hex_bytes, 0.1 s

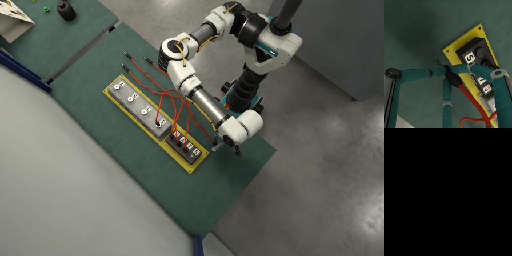R 111 980 170, -26 96 -7, -93 -23 27, 12, tips 0 -10 197, 12 6 198, -12 6 198. Camera 1141, 0 97 25, 100 0 0

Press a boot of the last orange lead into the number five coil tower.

8778C683E73E7DC7A3EB7800800800800800800800800800
